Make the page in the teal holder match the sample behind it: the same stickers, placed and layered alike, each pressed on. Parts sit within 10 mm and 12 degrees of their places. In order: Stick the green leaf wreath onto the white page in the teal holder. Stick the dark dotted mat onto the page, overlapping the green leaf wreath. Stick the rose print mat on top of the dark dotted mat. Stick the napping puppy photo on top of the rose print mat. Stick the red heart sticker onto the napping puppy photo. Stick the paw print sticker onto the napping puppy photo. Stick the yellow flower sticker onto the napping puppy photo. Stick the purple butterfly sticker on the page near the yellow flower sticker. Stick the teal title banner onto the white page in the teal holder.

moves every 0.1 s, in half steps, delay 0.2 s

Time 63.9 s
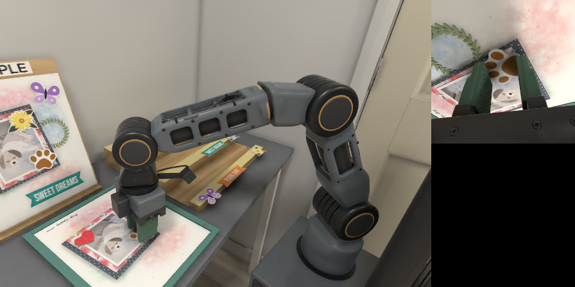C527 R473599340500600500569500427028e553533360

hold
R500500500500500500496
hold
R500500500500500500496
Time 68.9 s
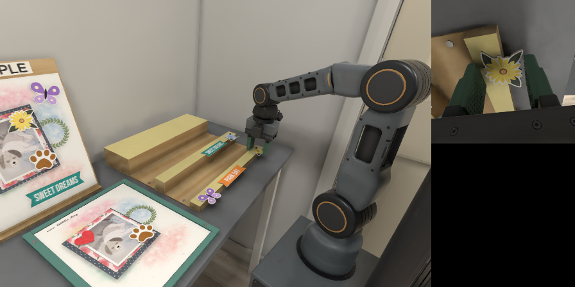C527 R546600434500600500585500448046e591523369

R500502500499500499496
hold
hold
hold
R500502500500500500496
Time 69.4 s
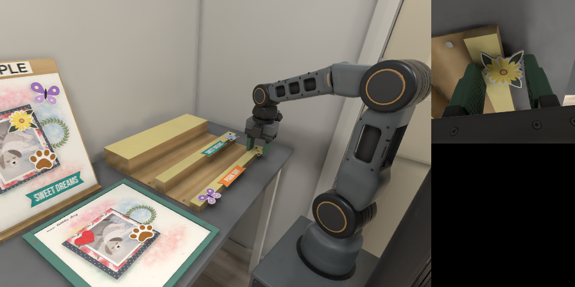C527 R546600434500600500585500448046e591523369

R500502500500500500496
hold
hold
R501496499500500500496
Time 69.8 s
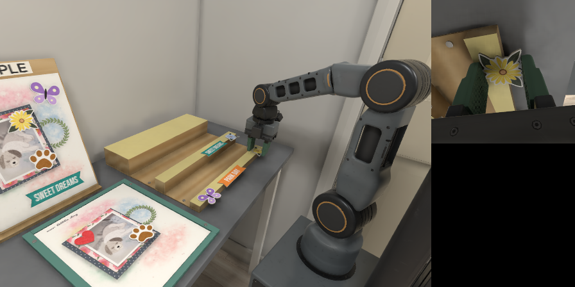C527 R545600434500600500585500447041e591523369

R501488499
R499476499
R497468497
R497472494
hold
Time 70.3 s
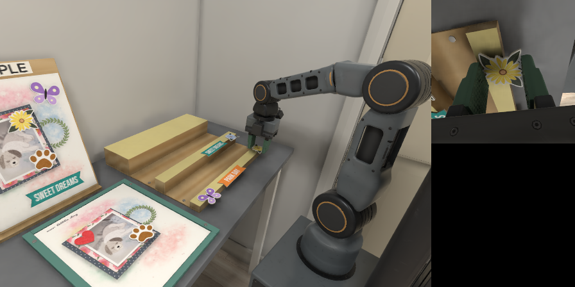C527 R545595434500600500585500447041e592523367

hold
hold
R483484486
R465470470
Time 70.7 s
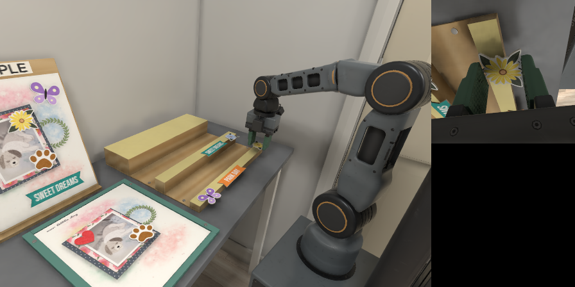C527 R545594433500600500585500447041e593523367

R446472452499502499500
R434482439
R425492431
R422496431499502501500
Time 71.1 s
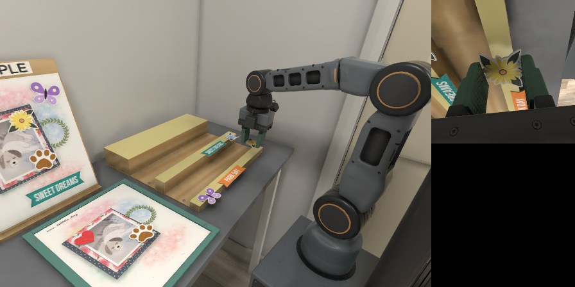C527 R536589426501600500585499447041e594523366

R421500429
R421502429499502501500
R421502429
R420502428499502501500
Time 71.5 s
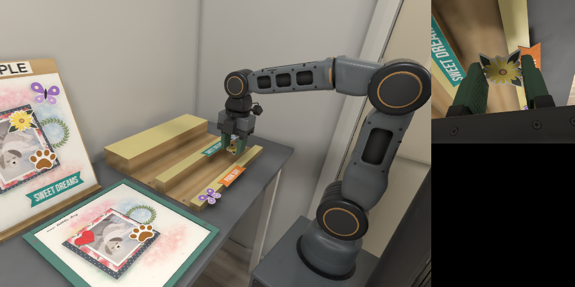C527 R520588410501600500584499446041e592523368

R420502428
R421502429499502501500
R421500429
R421500429500502500500
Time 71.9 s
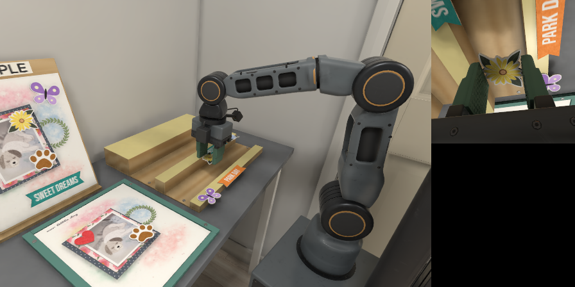C527 R503588395501600500583500445041e584523371

R421502429
R421502429499502501500
R421502429
R420502428499502501500
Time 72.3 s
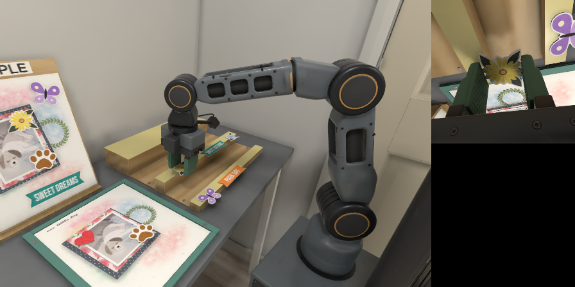C527 R486588379501600501583499444041e571525371

R420502428
R421504429499502501500
R422510431
R425520433
